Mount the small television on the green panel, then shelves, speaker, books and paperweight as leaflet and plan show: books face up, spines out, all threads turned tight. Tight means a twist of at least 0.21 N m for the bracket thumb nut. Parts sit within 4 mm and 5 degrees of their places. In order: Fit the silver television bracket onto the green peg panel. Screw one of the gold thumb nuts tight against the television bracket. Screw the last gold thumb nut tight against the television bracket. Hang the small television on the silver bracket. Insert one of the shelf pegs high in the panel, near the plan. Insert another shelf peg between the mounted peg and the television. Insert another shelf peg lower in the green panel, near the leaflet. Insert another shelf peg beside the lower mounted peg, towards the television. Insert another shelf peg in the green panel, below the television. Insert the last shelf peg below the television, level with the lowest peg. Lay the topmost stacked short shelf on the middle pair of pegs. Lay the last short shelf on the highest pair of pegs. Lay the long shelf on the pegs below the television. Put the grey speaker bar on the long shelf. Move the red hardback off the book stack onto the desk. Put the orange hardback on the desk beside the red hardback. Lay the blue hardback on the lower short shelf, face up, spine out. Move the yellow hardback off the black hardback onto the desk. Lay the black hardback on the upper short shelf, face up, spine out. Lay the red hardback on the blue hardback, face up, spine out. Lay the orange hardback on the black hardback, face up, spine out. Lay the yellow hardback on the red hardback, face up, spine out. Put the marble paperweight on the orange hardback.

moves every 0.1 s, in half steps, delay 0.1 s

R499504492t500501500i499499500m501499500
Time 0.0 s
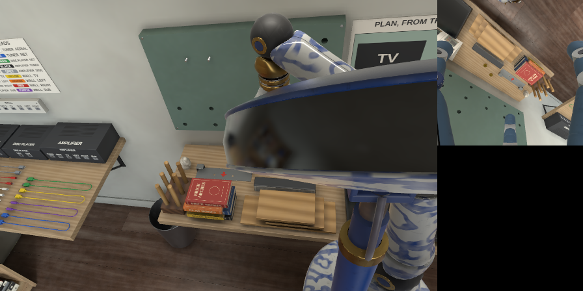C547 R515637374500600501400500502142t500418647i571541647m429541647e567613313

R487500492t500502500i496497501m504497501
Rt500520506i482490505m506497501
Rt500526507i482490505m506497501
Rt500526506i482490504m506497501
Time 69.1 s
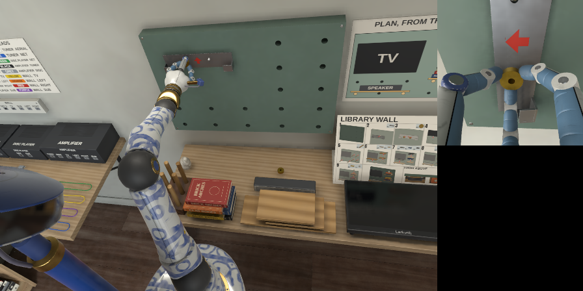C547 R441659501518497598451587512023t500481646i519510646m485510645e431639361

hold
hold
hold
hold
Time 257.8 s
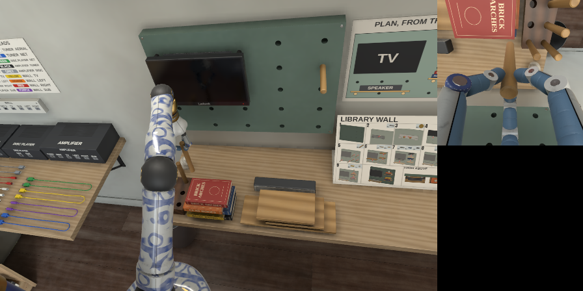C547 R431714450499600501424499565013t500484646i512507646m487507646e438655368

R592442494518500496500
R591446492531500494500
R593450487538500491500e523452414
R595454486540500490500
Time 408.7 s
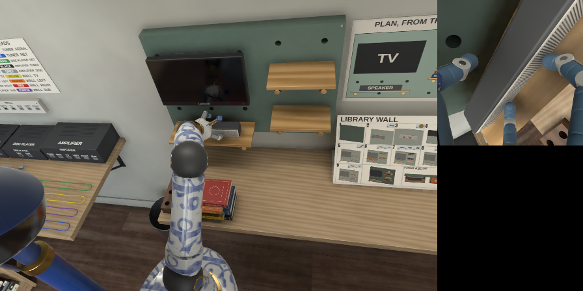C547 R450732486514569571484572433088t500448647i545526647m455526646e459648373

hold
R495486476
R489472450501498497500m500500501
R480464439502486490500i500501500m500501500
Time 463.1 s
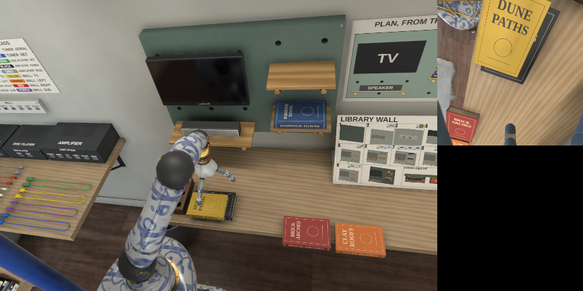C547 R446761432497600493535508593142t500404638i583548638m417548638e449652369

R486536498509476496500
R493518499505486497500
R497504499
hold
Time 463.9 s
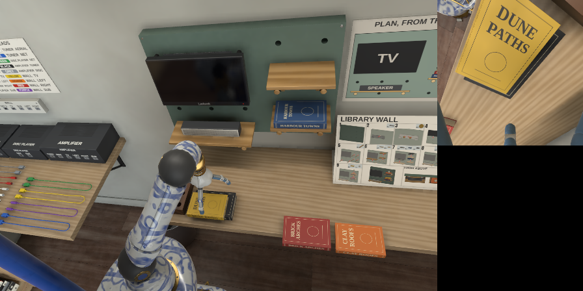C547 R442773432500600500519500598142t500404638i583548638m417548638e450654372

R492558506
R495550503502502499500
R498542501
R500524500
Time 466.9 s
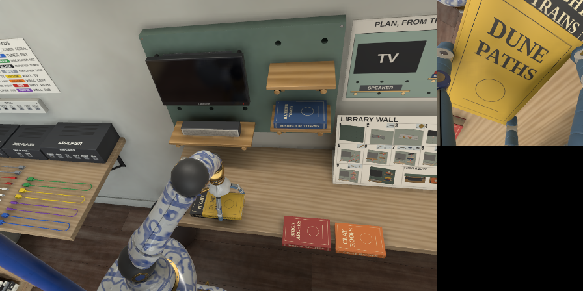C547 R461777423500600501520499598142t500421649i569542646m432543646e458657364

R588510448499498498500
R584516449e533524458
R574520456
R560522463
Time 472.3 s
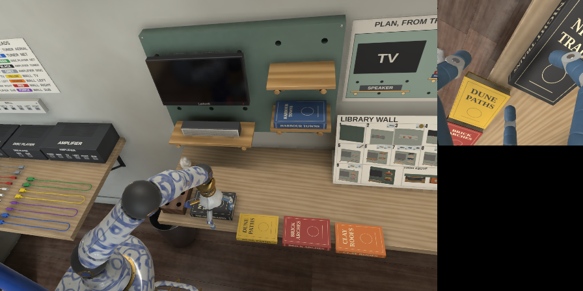C547 R449776410501600497520503598105t500440646i552530647m448530646e424660355

B498527500
B499517500
hold
hold
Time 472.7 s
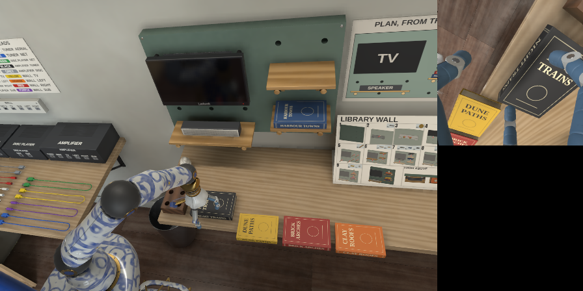C547 R437776411501600497520503598105t500440646i552530647m448530646e412660356

hold
hold
hold
hold
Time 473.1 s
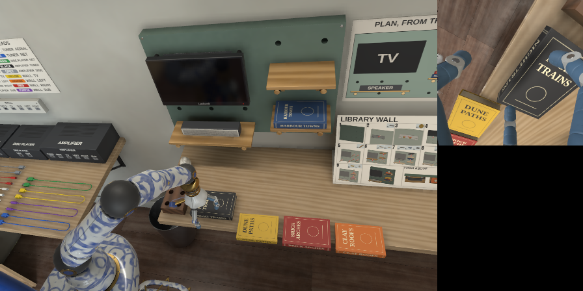C547 R436776412501600497520503598105t500440646i552530647m448530646e411660356

R506490513498486501500
R511482524496470502500
R512482525495454504500
R511484524495442504500
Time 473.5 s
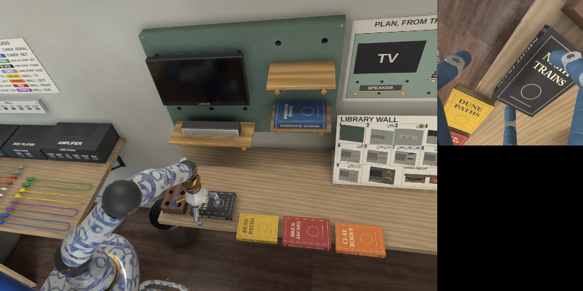C547 R438774414500600496509504599105t500440646i552530647m448530646e412661357

R511484524494436505500
R510486526494434505500e521528508
R512486530494434507500
R512486530494436507500
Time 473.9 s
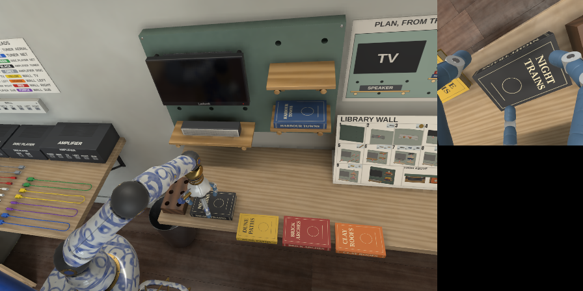C547 R440770419499600492463507593105t500440646i552530647m448530646e416666359

R511488532494436507500
R512490534495434509500
R514492535495434509500
R513494536495434509500e516540530
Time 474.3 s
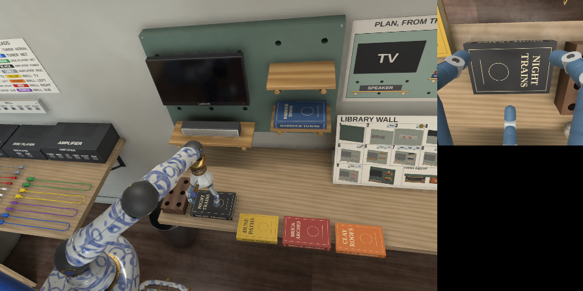C547 R443767426498599487423506564105t500440646i552530647m448530646e420672363

R512496539494436511500
R513500536494436511500
R513504536496438511500
R512506534496440511500
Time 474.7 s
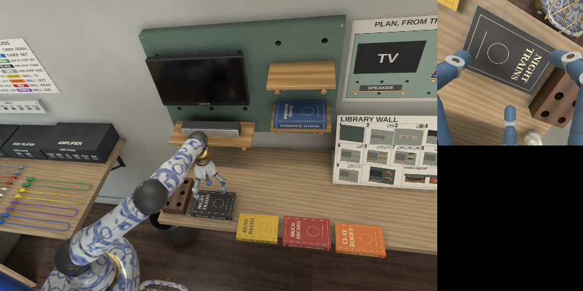C547 R445767434496598482402500519105t500440646i552530647m448530646e423681371

R510508531496448511500
R508510527498456510500
R508508521499466507500
R505506515500476504500
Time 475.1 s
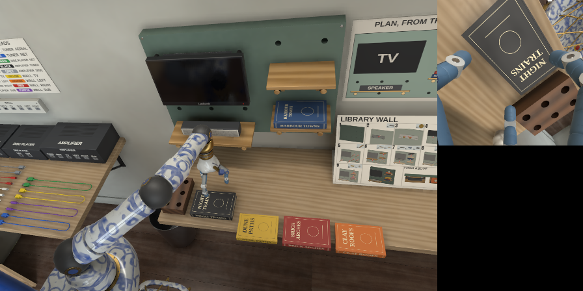C547 R448768441495598479402491480105t500440646i552530647m448530646e423689379

R502504508499486503500
hold
R500500500
hold
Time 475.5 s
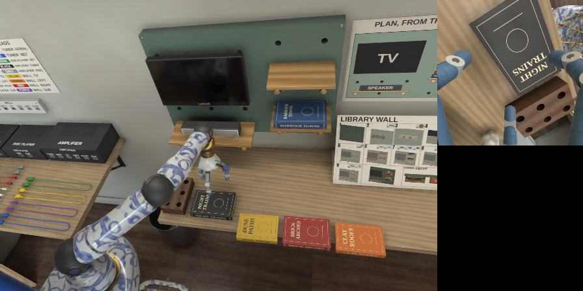C547 R448769443495597478406488468105t500440646i552530647m448530646e422691382

R500504500
R500526500502502499500e508516498
R498550501e510528498
R497566499500502500500e508532503
R497568499501502497500e509534505
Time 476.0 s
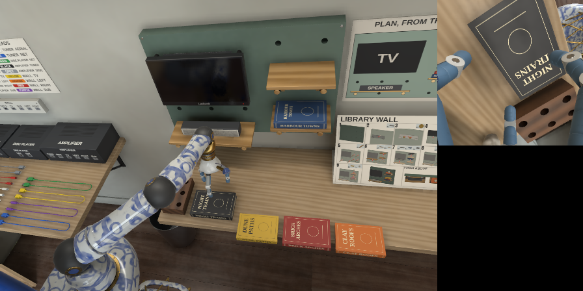C547 R448775443496598478406489469105t500440646i552530647m448530646e423694382

R498562496501502497500
R498550492
R494528474
R489510454
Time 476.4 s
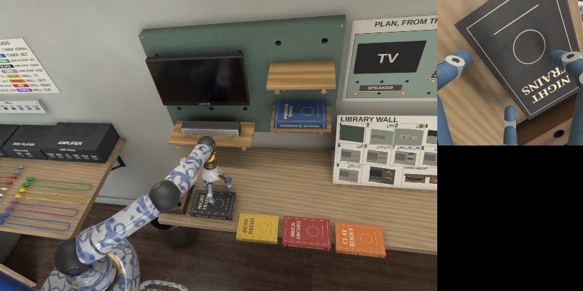C547 R448788442496598478405490470105t500440646i552530647m448530646e425701383

R487500444t500501500
R489500443
R489500443499498503500
R487500444e509482449
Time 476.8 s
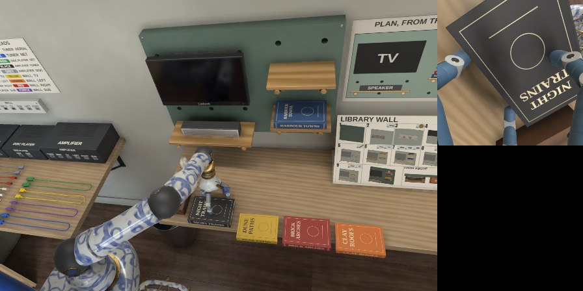C547 R446790431497598479405491470105t500440646i552530647m447530646e427695373

R490500450
R491500458m502501501
R494498478
R499492498
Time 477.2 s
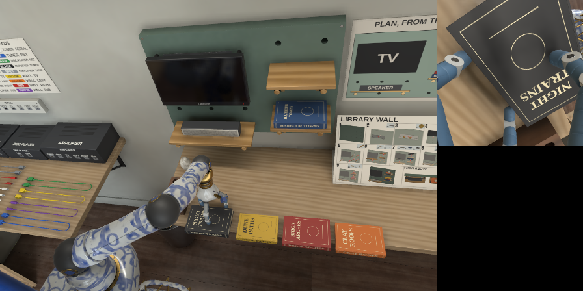C547 R443790420497598479405490469105t500440646i552530647m447530646e429691363

R502484504
R501478502m501500500
R500472500m500500499
R500472500
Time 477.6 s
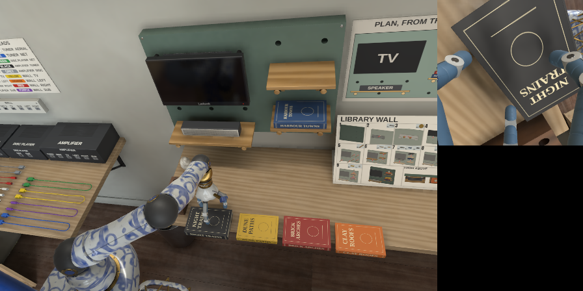C547 R443787420496598478405490470104t500440646i552530647m449531647e428689363

R499480498m499500500
hold
hold
hold
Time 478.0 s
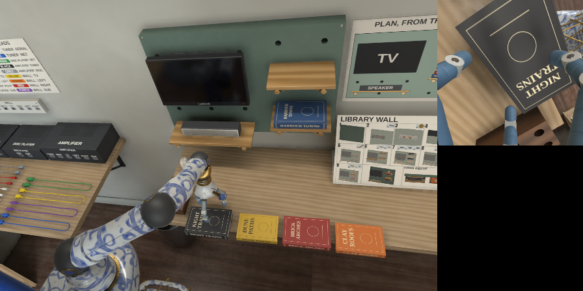C547 R443783420496598478405489469105t500440646i552530647m448531647e427686362

R497488475500502500500t500506500i495497500m504497500
R494478450504506498500t500511500i491495500m509494500e496470444
R492476435521516492500t500511500i490494500m510494500e489454401
R490482436539526488500i490494500m510494500
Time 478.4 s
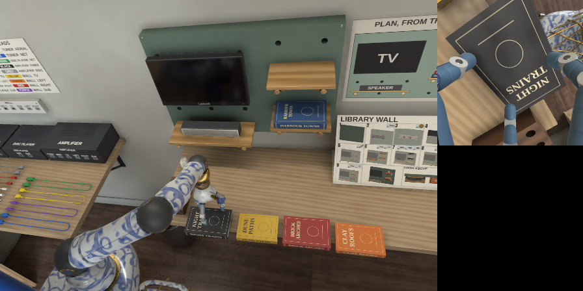C547 R442780413497598482404492472091t500448646i547527647m453527647e427683356

R489488443550532490500t500504500i490494500m510494500
R489494452556534491500t500503500i490494500m510494500
R491498458559534494500t500508500i496498500m505497500e450482366
R490500460563534497500t500511500i495497500m505497500e448500372
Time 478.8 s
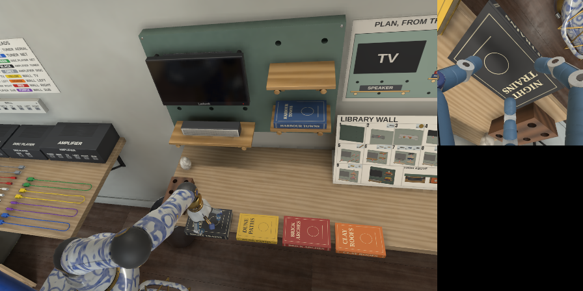C547 R441778403506598518400507496069t500454646i535520647m465520647e420672329

R489502463564532499500t500503500i495497499m505497499e448514381
R490506465563530503500t500510498i482490495m518490495e452532390
R489510468565528507500t500503500i498499500m501499500e454570380
R490510469566526509500t500511498i491495497m510494497e454600378
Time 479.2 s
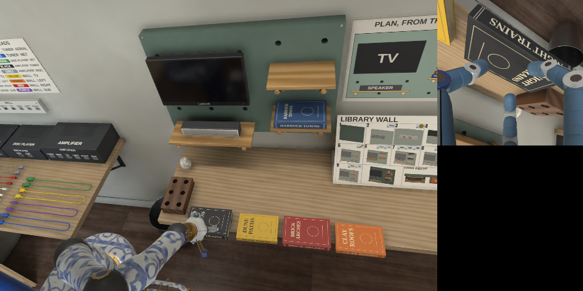C547 R440778396516580557403503523046t500464646i525514645m475514645e409674304

R491512471568522512500t500499501i507504502m493504502e470568426
R492516473567518515500e487550462
R498518472567518515500i507504502e499568470
R494518474568512517500e503594470
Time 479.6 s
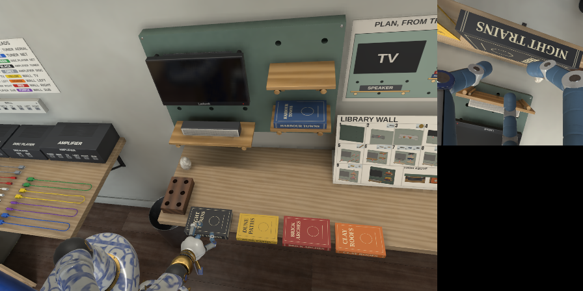C547 R438780390522546586408479534051t500465646i529517646m471516646e402690286

R493522477566508518500t500499500m498501500
R492530477560504518500
R490542474542500513500
R490552474524496509500
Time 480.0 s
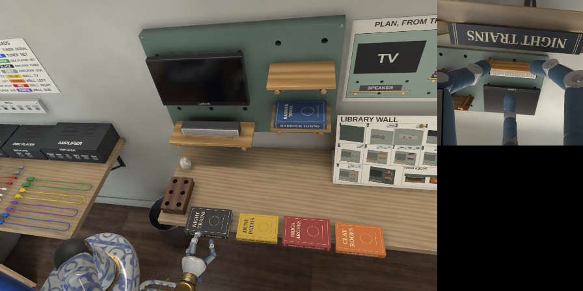C547 R437785385523507597414454524056t500464646i531518646m469518646e403711281

R490552483511494506500
R489544496
R492526502500498500500e499528503
hold
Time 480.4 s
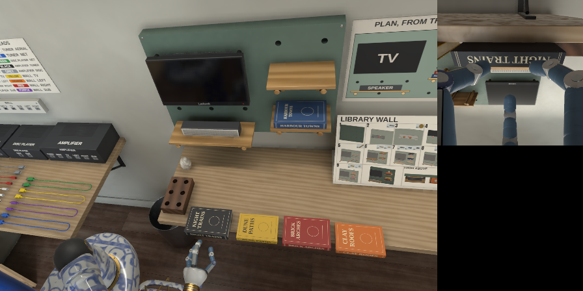C547 R434795382520499598415450517056t500464646i531518646m469518646e405724283

hold
hold
R508506521
R514514540498498501500
